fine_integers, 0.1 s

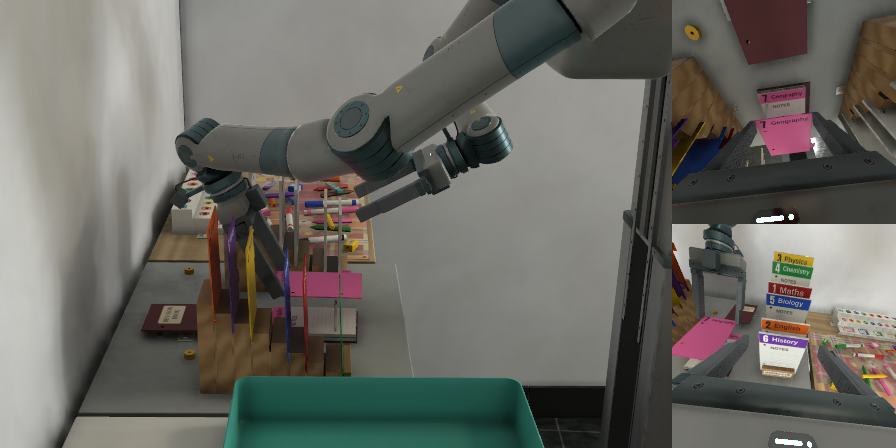R 407 -189 164, 88 -1 -47, -1 -100 0, 128. L 553 8 96, -47 2 -88, -4 -100 0, 104. Base. Camera 477 1567 760, -1 -94 -34, -100 1 1
40655,-18931,16394,26882,-123,16223,12791,55318,799,9650,-30354,540,7573,10379,0,0,0

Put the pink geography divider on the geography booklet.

40755,-18923,16295,26884,-125,16223,12791,55433,809,9643,-30352,543,7582,9580,1,-2,0
